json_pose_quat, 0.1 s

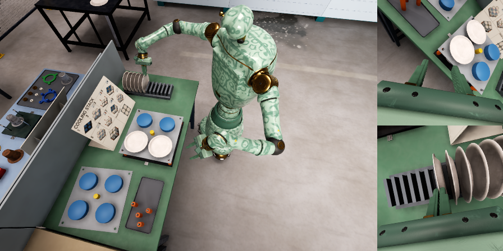R 528 -438 142, 26 34 -90, 78 -62 -1, 1. L 543 319 241, 59 -28 -76, -16 -96 23, 50. Base. Camera 692 614 1127, -21 -44 -87, -88 47 -2
{"right": {"position": [0.528, -0.438, 0.142], "rotation": [0.099, -0.879, -0.424, -0.195], "gripper": 0.001}, "left": {"position": [0.543, 0.319, 0.241], "rotation": [0.134, 0.937, -0.040, 0.319], "gripper": 0.050}, "base": [0.000, 0.000, 0.000]}

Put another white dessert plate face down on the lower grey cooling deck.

{"right": {"position": [0.528, -0.439, 0.154], "gripper": 0.000}}
